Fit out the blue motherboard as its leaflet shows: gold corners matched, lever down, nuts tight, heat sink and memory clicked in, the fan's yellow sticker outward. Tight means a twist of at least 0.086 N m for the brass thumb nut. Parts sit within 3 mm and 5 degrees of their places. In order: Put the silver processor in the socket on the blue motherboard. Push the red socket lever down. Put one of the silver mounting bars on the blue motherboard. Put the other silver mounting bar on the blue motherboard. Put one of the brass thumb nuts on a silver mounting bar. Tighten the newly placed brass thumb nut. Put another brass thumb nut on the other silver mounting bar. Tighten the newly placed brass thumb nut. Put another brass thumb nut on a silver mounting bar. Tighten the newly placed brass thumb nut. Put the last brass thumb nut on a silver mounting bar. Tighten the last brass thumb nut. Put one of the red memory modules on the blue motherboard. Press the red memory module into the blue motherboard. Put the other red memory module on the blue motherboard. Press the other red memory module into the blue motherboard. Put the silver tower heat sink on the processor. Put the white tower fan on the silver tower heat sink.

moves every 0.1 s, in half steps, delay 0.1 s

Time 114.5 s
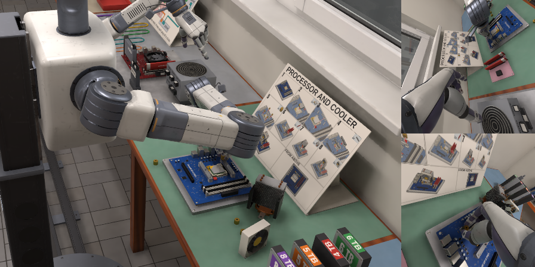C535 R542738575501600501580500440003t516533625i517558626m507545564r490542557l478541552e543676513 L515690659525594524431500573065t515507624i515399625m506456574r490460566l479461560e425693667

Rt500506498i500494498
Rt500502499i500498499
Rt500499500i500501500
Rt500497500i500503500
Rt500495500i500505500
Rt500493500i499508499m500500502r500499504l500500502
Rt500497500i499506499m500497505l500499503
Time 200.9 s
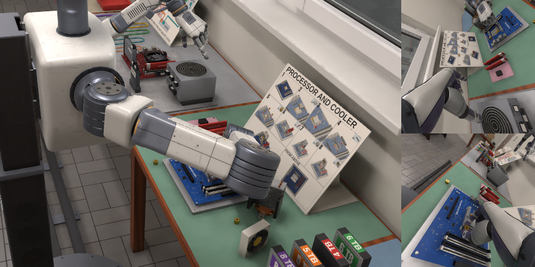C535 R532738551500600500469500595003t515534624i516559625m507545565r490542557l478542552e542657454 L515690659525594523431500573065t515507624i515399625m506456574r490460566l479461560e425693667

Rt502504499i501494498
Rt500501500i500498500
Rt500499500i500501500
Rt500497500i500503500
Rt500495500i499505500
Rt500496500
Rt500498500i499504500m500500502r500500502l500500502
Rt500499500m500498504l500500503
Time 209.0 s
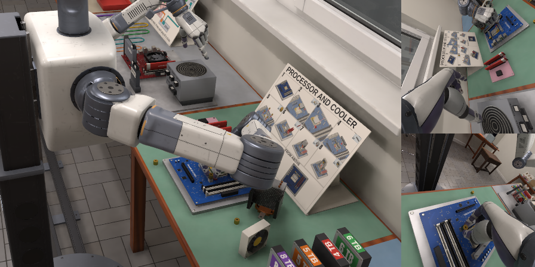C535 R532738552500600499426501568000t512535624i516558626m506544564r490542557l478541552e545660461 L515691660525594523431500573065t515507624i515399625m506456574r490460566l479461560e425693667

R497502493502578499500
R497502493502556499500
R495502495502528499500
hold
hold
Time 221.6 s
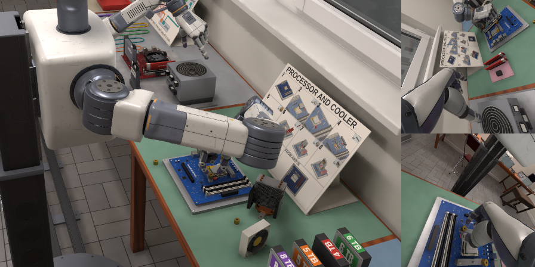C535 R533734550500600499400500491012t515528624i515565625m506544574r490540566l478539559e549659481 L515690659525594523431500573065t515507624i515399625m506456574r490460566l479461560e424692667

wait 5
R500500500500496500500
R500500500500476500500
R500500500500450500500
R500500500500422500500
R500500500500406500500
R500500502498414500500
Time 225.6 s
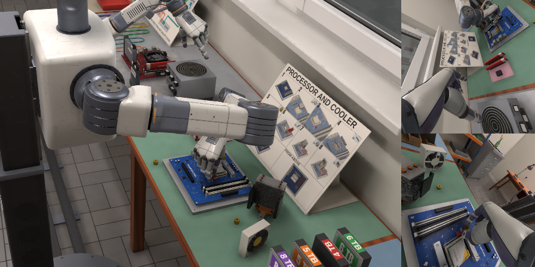C535 R532739551500600499448500414002t515534624i516559625m506544567r490541559l479540554e549660502 L515690659525594523431500573065t515507624i515399625m506456574r490460566l479461560e424692667

R500500500500536500500t502522492i503479491m500500497r500501498l500501498
R500500500500540500500m500500497r500501498
R498500500500538500500l500501498
R498500500500540500500t504521492r500501499
R498500500500530500500m500501499r500501499
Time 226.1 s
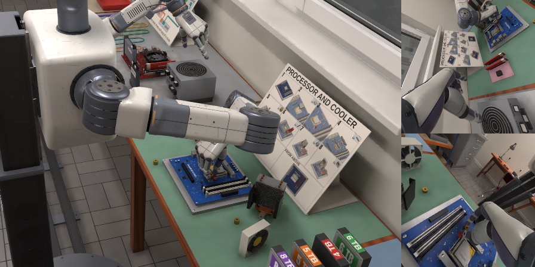C535 R532739551500600499423500437001t514535624i516558625m506544563r490542557l478542551e549662496 L515690659525594523431500573065t515507624i515399625m506456574r490460566l479461560e424692667

R500500500500516500500
hold
hold
R498500501502516500500
R498500501502532499500e502496476
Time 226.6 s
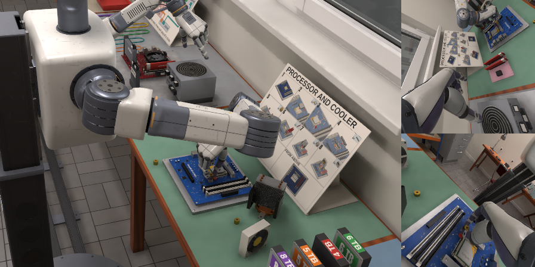C535 R532739551500600499416500446002t515535624i516558625m506545562r490543556l478542551e549662493 L515690659525594523431500573065t515507624i515399625m506456574r490460566l479461560e424692667

R500500500500540500500
R500500500500538500500
R500500502500540500500
R500500502500538500500
R500500502500524500500
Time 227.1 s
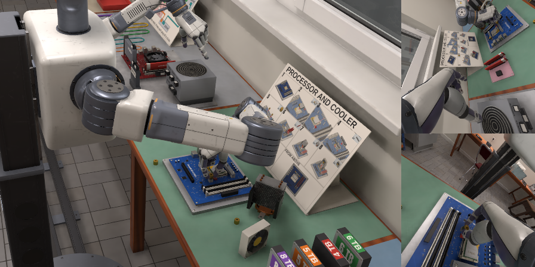C535 R532739551500600499402500478002t514535624i516558625m506545562r490543556l478542551e549662486 L515690659525594523431500573065t515507624i515399625m506456574r490460566l479461560e424693667

hold
Rt505522492i503481492
hold
R500500502502502500500
R500500502502516500500
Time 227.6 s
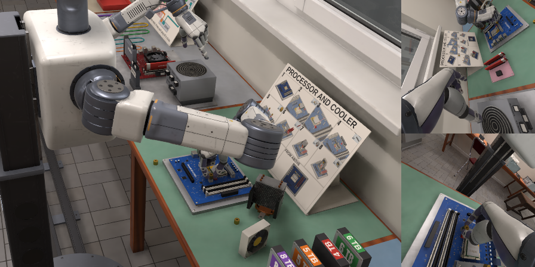C535 R532739551500600499401500483002t515535624i516558625m506545562r490543556l478542551e549663485 L515690659525594523431500573065t515507624i515399625m506456574r490460566l479461560e424693667

R500500502500530500500
R500500502500538500500
R500500502500540500500
R500500502500540498500
R500500502500538498500
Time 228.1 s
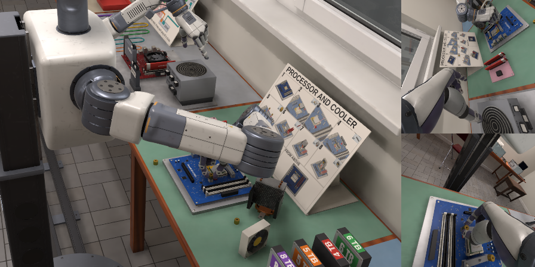C535 R532739551500600499401501514002t514535624i516558625m506545562r490543556l478542551e548663477 L515690659525594523431500573065t515507624i515399625m506456574r490460566l479461560e424693667

R500500502500524500500t506522491
hold
hold
R499500504502516500500
R499500504502532499500
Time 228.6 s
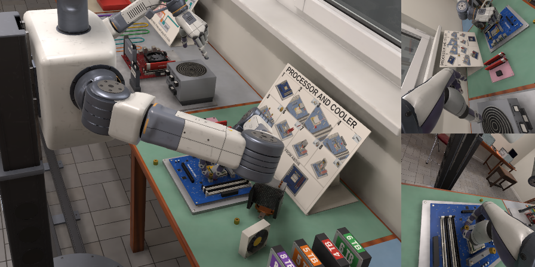C535 R532739551500600499404500529002t515534624i517557625m506545562r490543556l478542551e547663473 L515690659525594523431500573065t515507624i515399625m506456574r490460566l479461560e424693667

R500500502500540498500
R500500502500540500500
R501500504500540500500
R501500504500538500500t508523491
R501500504502524500500
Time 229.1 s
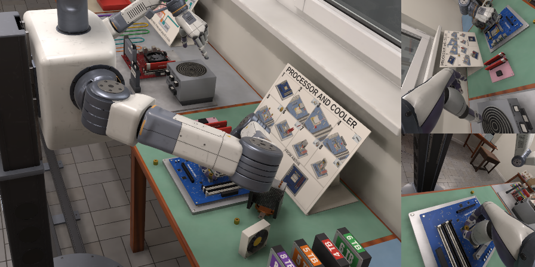C535 R531739551500600499420501560002t513534624i517557625m506545562r490543556l478542551e545662465 L515690659525594523431500573065t515507624i515399625m506456574r490460566l479461560e424693667

R501500504502510499500
hold
Rt510524491i502483493
R501500502500504500500
R501500502500516500500
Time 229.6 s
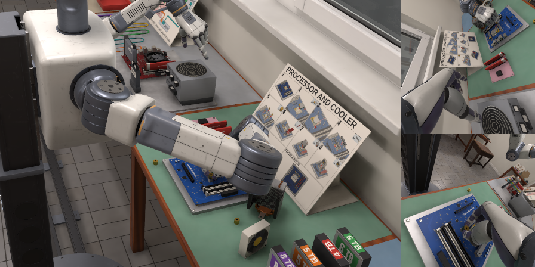C535 R532739552501600500423500564002t514534624i516557625m506545562r490543556l478542551e545662463 L515690659525594523431500573065t515507624i515399625m506456574r490460566l479461560e424693667

R498500500500530500500e496486483
R496500499500538500500
R496500499500540500500
R496500499500540500500
R496500499500538500500
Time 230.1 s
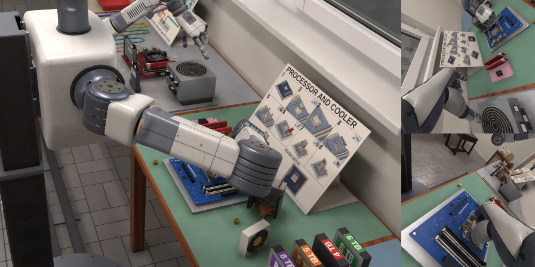C535 R532739552500600500447500585002t513534624i516556624m506545562r490543556l478542551e543659458 L515690659525594523431500573065t515507624i515399625m506456574r490460566l479461560e425693667

R496500499500524500500t511524490i503484493
hold
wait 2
Rt505513496i501492497
Rt499500500i499500500
Rt500498500i500502500
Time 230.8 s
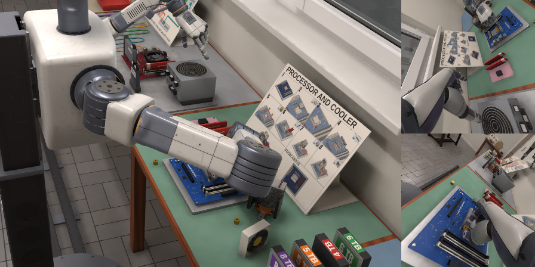C535 R532739552500600500456500590003t514533624i516557625m506545562r490543556l478542551e543658457 L515690659525594523431500573065t515507624i515399625m506456574r490460566l479461560e424693667

Rt501496500i500504500
Rt502495499i500507500m500500502r500499502l500499501
Rt502496500i499506501m500497504r500497503l501498505
Rt501498500i499504501m500498508r500498506l500499503
Rt500501500i499503500m500499504r500499504l501498504
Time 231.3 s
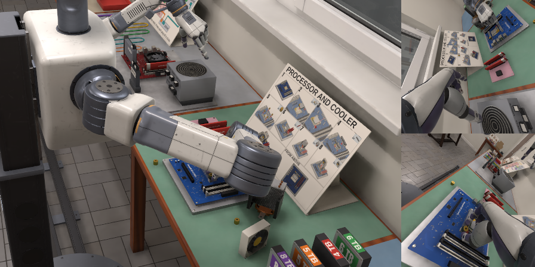C535 R532739552500600500456500590012t515527624i516563625m507544565r490540559l478540554e543658457 L515690659525594523431500573065t515507624i515399625m506456574r490460566l479461560e424693667

R500502500498488500500t500501500i499503500m500500503r500500503l501498503
R502502500498464500500t500501500m500500502r500500502
R502502500500436500500r500500502l500500502
R500502500500412502500m500500502r500500502
R500502500500396502500i500501501m500500502r500500502l500500502
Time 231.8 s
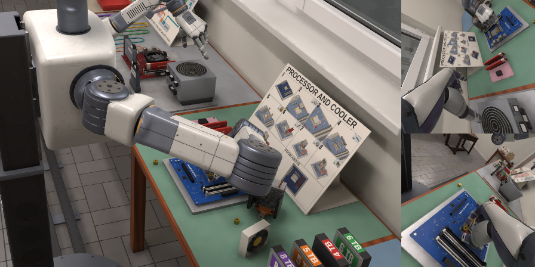C535 R532739552501600500430501571012t515528624i515566625m507543571r490540564l479539558e545661464 L515690659525594523431500573065t515507624i515399625m506456574r490460566l479461560e425693667

R500502502500392502500m500500502r500500502
R500500502500390500500i500499500m500500502l500500501
R500498502498390500500
R500498500498390500500m500501502
R502500500498392500500e504484596
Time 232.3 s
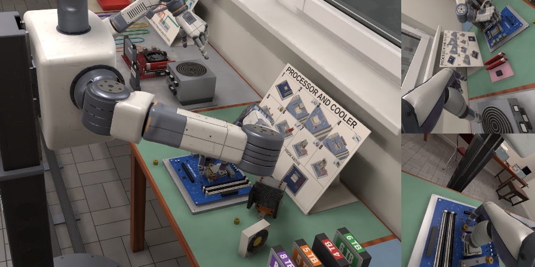C535 R532739552500600500404500472012t515528624i515566625m507543573r490540566l478539559e549663487 L515690659525594524431500573065t515507624i515399625m506456574r490460566l479461560e425693667

R502500500498400500500
R502500500498420500500
R500500498498440500500
R499498496499456498500
R499498494499472498500
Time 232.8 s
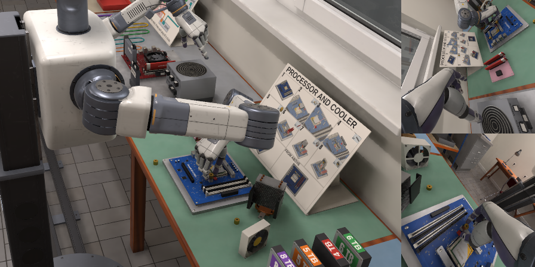C535 R532739551500600500443500418012t515528624i515566625m507544574r490540566l478539559e549660501 L515690659525594523431500573065t515507624i515399625m506456574r490460566l479461560e425693667

R501500496500488500500
hold
hold
hold
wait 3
Rt500505500i500495500
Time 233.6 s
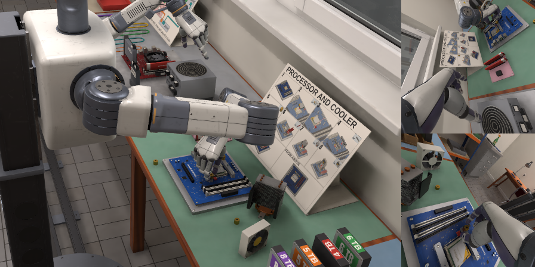C535 R532739551500600500447500415012t515528624i515566625m507544574r490540566l478539559e549659501 L515690659525594523431500573065t515507624i515399625m506456574r490460566l479461560e424693667

hold
Ri501494500
Rt500504500i501494500
Rt500504500i501494500
Rt500499500i500498500
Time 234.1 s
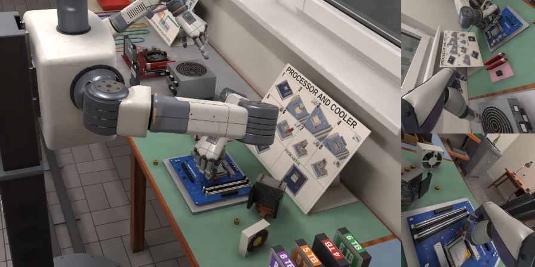C535 R532739551500600500447500415004t515532625i515560626m506544574r490540566l478539559e549659501 L515690659525594523431500573065t515507624i515399625m506456574r490460566l479461560e424693667

Rt500504499i500494498m499500499r500500499
Rt501507498i501492497m500500497r500500497l501501497
hold
Rt501508498i502491498m500500497r500500497
Rm500500497r500500497l500500498
Ri501491497m500500497l500500498
Rm500500497r500500497l500500498
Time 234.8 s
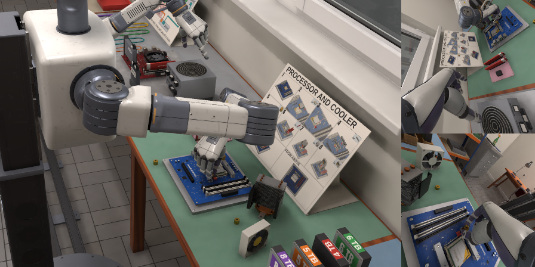C535 R532739551500600500447500415003t515534624i516559626m507544569r490540561l479540555e549659501 L515690659525594523431500573065t515507624i515399625m506456574r490460566l479461560e424693667

R500500502500508500500t501513496i502486495m500500497r500501498l500501498
R500500502500524500500t502521492i504479491m500500497
R500500502500536500500t502523491i504477490m500500497r500501498l500501498
R500500502500540500500i502476489m500500497
R500500502500540500500t502520493i500479491r499501498l500501498
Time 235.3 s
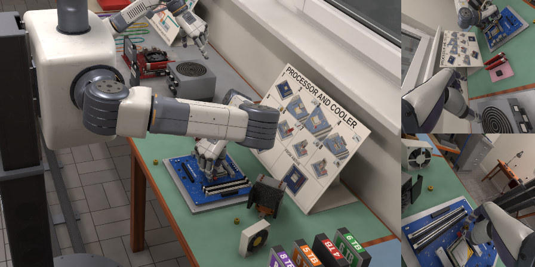C535 R532739551500600499430500429000t515535624i519557626m507544565r491541558l478541552e549660498 L515690659525594523431500573065t515507624i515399625m506456574r490460566l479461560e424693667

R498498501500540500500t504521492i501477490m500501498
R497498503500530500500
R497500503502516500500t506522492r500501499
Rt507522491
hold
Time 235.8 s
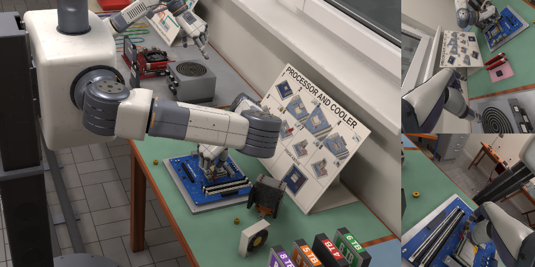C535 R532739550500600499416500446001t512535624i518557626m507545563r490542556l478542551e549661494 L515690659525594523431500573065t515507624i515399625m506456574r490460566l479461560e424693667

Rt509522491r500501499
R496498507500508500500
R496498507500524500500
R496500507502534500500
R496500507502540499500
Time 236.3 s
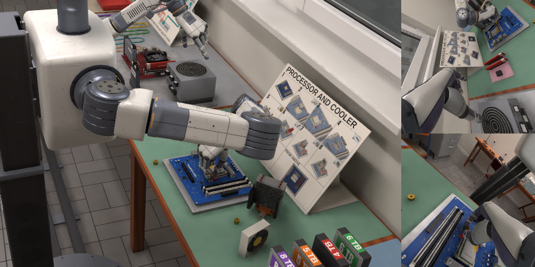C535 R532739551500600499408500461001t514535624i517558626m507545563r490543556l478542551e549662491 L515690659525594523431500573065t515507624i515399625m506456574r490460566l479461560e424693667

R499500506500540498500
R499500504502542500500
R499500504502532500500
Rt509522491i503478490
hold
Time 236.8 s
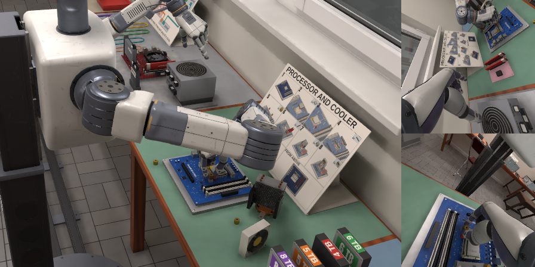C535 R531739551500600499401500485002t513535624i516557626m507545563r490543556l478542551e549663484 L515690659525594523431500573065t515507624i515399625m506456574r490460566l479461560e424693667

R499498504500502500500
hold
Rt509523491i504479491
R501500504502508499500
R501500504502524499500
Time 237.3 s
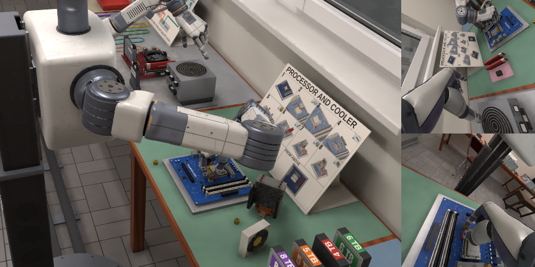C535 R531739551500600499401500490002t514534624i516557625m507545563r490543556l478542551e549663484 L515690659525594523431500573065t515507624i515399625m506456574r490460566l479461560e424693667

R501498504502536500500
R501500504500540500500
R501500504500540498500
R500500498500540500500
R499500496500532500500
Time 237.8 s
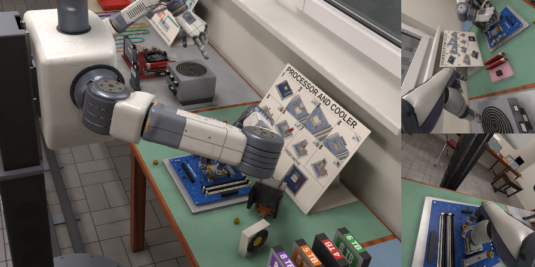C535 R532739552500600499402501521001t516535624i516556625m507545563r490543556l478542551e548663476 L515691660525594523431500573065t515507624i515399625m506456574r490460566l479461560e424693667

R499500496500516500500
hold
hold
R497500495500516500500
R497500493500532500500t509523491
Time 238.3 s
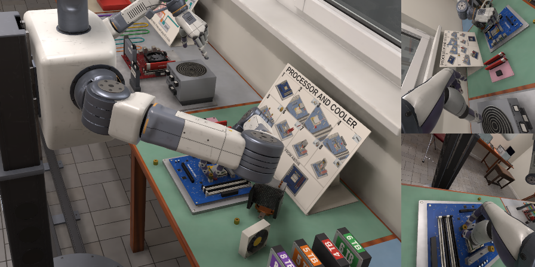C535 R532739552500600499405500532001t514535624i516556625m507545563r490543556l478542551e547663473 L515691660525594523431500573065t515507624i515399625m506456574r490460566l479461560e424693667

R497500493500540500500e493488461
R497500493500540500500
R495500495500540500500
R496500493500538500500t512522491
R492500490498524500500
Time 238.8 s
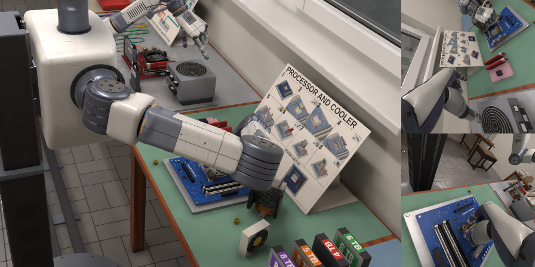C535 R532739553501600500422500563000t513537623i516555625m507545563r490543556l478542551e545661464 L515691660525594523431500573065t515507624i515399625m506456574r490460566l479461560e424693667

Rt512521491i503482492
Rt505520493i504480491
hold
R491500488t504515494i499483492
R492492490t506510497i502488495
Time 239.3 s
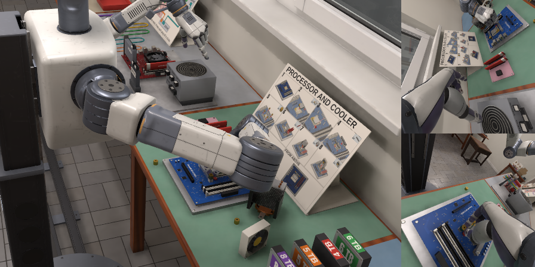C535 R532738552501600500425501567000t509540622i516554625m507545563r490543556l478542551e545661463 L515691660525594523431500573065t515507624i515399625m506456574r490460566l479461560e424693667

R494484490t507506498i502490496
R494476492t507504499i502492497
R494474492t506503499i501493497
R496486493t504501500i500497499
Rt503501500i500498500m500500501r500500501
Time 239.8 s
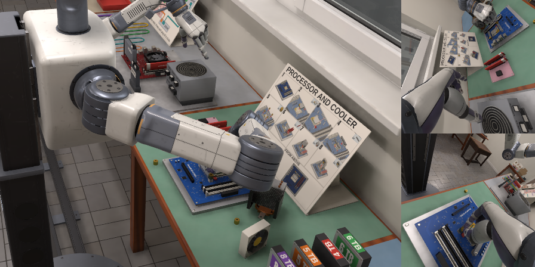C535 R531734551501600499425501566000t513540622i517551624m507545563r490543556l478542551e545658462 L515690659525594523432500573065t515507624i515399625m506456574r490460566l479461560e425693667

Rt502499502i500502502m500498511r500497510l501497509
R500500502t502500502i500500502
Rt502491501i499506501m500500505r500499505l500499504
Rt501489501i498513500m500501503r500500502l500500501
Rt500490500l500500501
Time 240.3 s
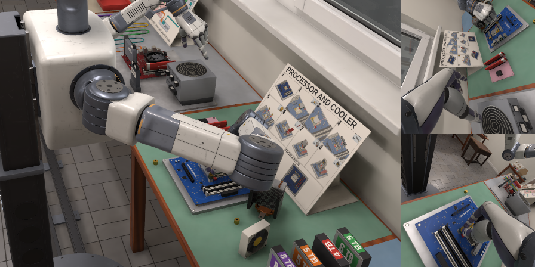C535 R531734551501600499425501566002t515533624i516557626m507544572r490540564l478539558e545658462 L515690659525594523431500573065t515507624i515399625m506456574r490460566l479461560e424693667

Rr500500502
Ri500503500
hold
hold
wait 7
R500500500500496500500
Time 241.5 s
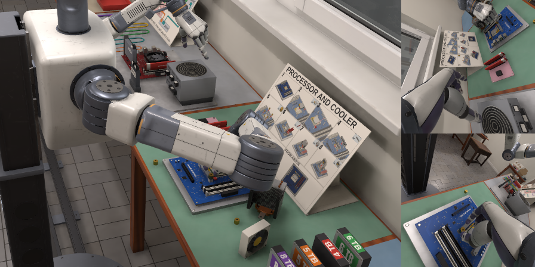C535 R531734551501600499425501566012t515528624i515566626m507544575r490540566l479539560e545658462 L515690659525594523431500573065t515507624i515399625m506456574r490460566l479461560e424693667

R500500500500476500500
R500500500500452500500
R500500500500424502500
R501500502500404502500
R500500502500392502500
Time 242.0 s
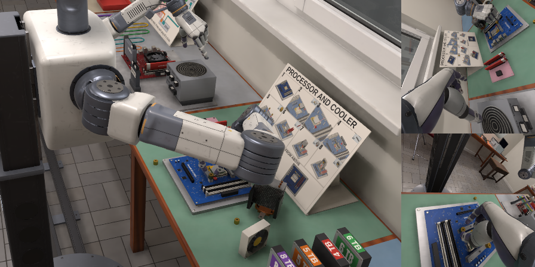C535 R531734551500600500401500511012t515528624i515566626m507544575r490540566l479539560e548661474 L515690659525594524431500573065t515507624i515399625m506456574r490460566l479461560e424693667

R500500502500390500500
R500500500498390500500
R500498500498394500500e502486587
R500498500498412500500
R500502500498430500500
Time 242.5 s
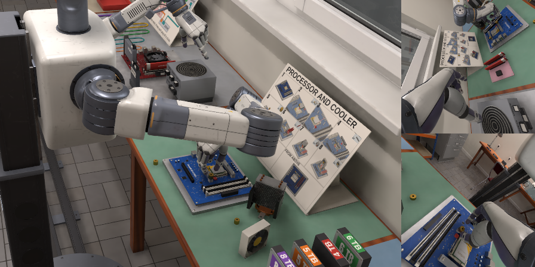C535 R531734552500600500425500434012t515528624i515566626m507544575r490540566l479539560e549659496 L515690660525594523431500573065t515507624i515399625m506456574r490460566l479461560e424692667

R502510499498456500500
R502516499500474500500
R503520497500482500500
R500520498500484500500
R500514500
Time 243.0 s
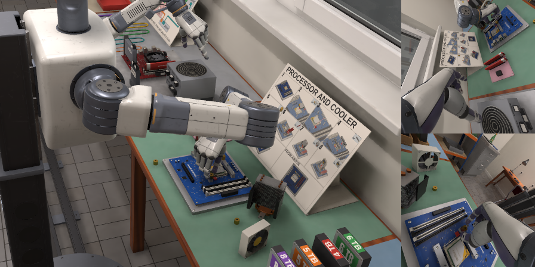C535 R532738551500600500446500416012t515528624i515566626m507544575r490540566l479539560e549660501 L515690659525594523431500573065t515507624i515399625m506456574r490460566l479461560e424692667

R500506500
R502500500500500498500
hold
R500500500
hold
hold
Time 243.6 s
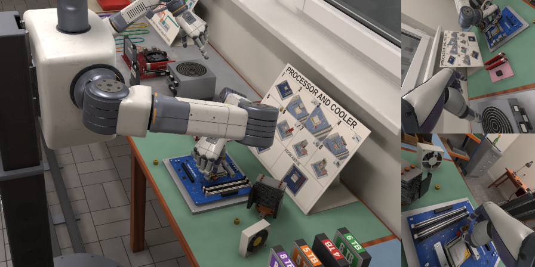C535 R532739551501600500447500415012t515528624i515566626m507544575r490540566l479539560e549660501 L515690659525594523431500573065t515507624i515399625m506456574r490460566l479461560e424692667

Rt500505500i500494500
hold
Rt500505500i500494500
Rt500504500i501494500
Rt500504500i500499500
Rt500501500i501496499
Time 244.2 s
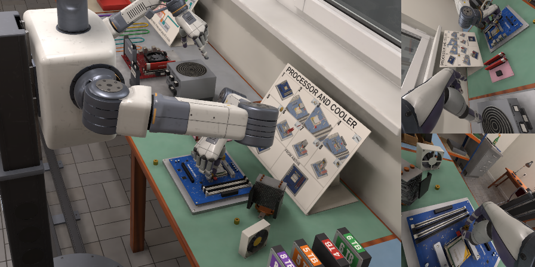C535 R532739551501600500447500415003t515534625i516560626m507544575r490540566l479539560e549660501 L515690659525594523431500573065t515507624i515399625m506456574r490460566l479461560e424692667

R500500500t500505498i501492497m500500498r500500498l500501498
Rt501507498i502490497m500500497r500500497l501500497
Rt501508498m500500497l501500497
Rm500500497r500500497l501501497
Rm500500497r500500497l501500497
Rm500500497l500500498
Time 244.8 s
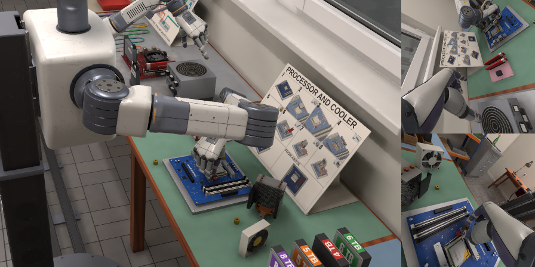C535 R532739551501600500447500415002t515534625i516559626m507544570r490540562l479540555e549660501 L515690659525594523431500573065t515507624i515399625m506456574r490460566l479461560e424692667

Rm500500497r500500497l500500498
R500500500500508500500t502513496i502485495m500500497r500501498
R500500500500524500500t502520492i503478491m500500497l500501499
R500500500500536500500t503523491i504476490m500500497r500501498l500501499
R500500500500538500500m500500497l500501498
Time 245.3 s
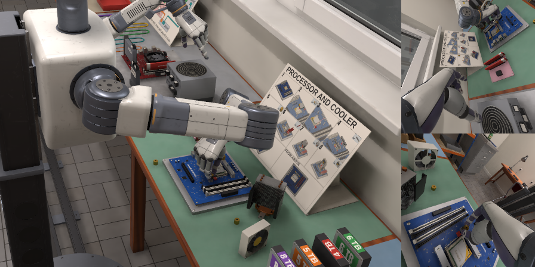C535 R532739551501600499435500424001t513535624i516558626m507544565r490541559l479540553e549661499 L515690659525594523431500573065t515507624i515399625m506456574r490460566l479461560e424692667

R500500502500540500500m500501498r499501498
R500500502500540500500t507523491m500501498l500501499
R499500504500532500500l500501499
Rt509523491r500501499
hold
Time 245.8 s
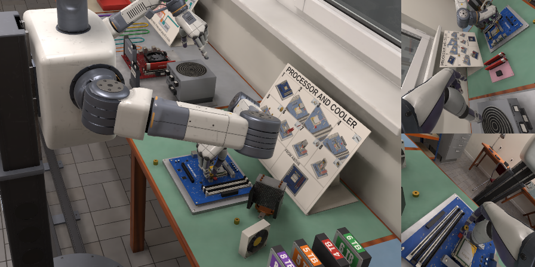C535 R531739551500600499416500445001t512535624i516558626m507545563r490542557l478542551e549662494 L515690659525594523431500573065t515507624i515399625m506456574r490460566l479461560e424692667

hold
hold
R502500499502516500500
R502500499500532500500
R503500497500540500500
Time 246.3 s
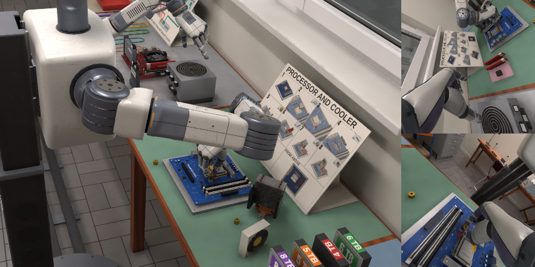C535 R531739551500600499411500455001t512536624i516558626m507545563r490543556l478542551e549663492 L515690659525594523431500573065t515507624i515399625m506456574r490460566l479461560e424692667

R503500497500540498500e501496469
R503500497500540498500t509522491
R500498498500536500500
R500500498500524500500
Rt511523491i504478491
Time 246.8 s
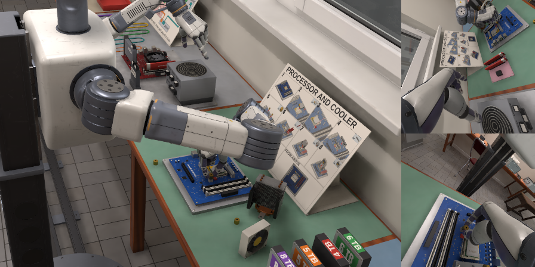C535 R531739551500600499401500486001t511535624i516557626m507545563r490543556l478542551e549663484 L515690659525594523431500573065t515507624i515399625m506456574r490460566l479461560e424692667

hold
hold
R502500499500516500500
R502500499500532500500t512524491i503478490
R500500498500540500500
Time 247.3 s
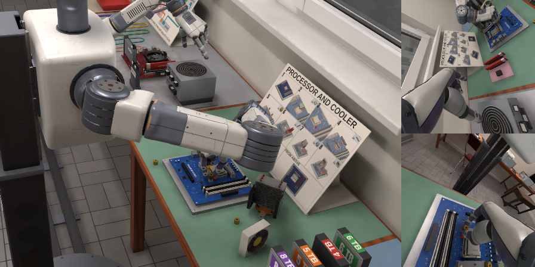C535 R531739551500600499400500500001t512535624i516557626m507545563r490543556l478542551e549663481 L515690659525594523431500573065t515507624i515399625m506456574r490460566l479461560e424692667

R502500499502540499500
R502500499500542498500
R501500494500538500500
R500500492500524500500
hold
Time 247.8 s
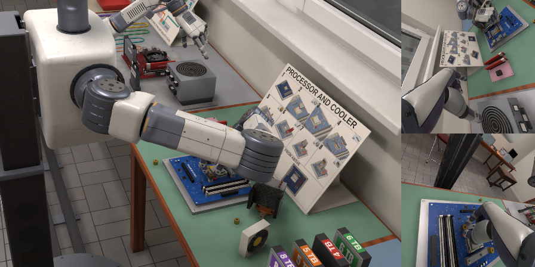C535 R532738552501600500404501528000t512537624i516557626m507545563r490543556l478542551e547663473 L515690660525594523431500573065t515507624i515399625m506456574r490460566l479461560e424692667

Rt513522491i504479491
hold
R499500494500504502500
R498500491500516500500
R498500491498530500500
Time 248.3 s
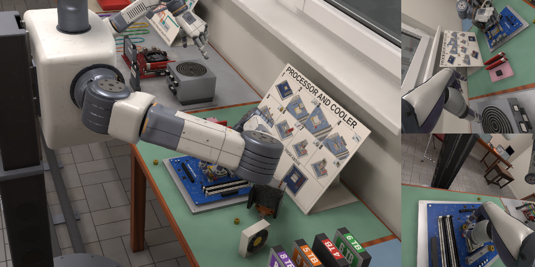C535 R532739552500600500406500533000t513537624i517557626m507545563r490543556l478542551e547663472 L515691660525594523431500573065t515507624i515399625m506456574r490460566l479461560e424692667

R498500491498538500500
R496500491500542500500
R496500489500542500500
R496500489500538502500
R496500491500524502500
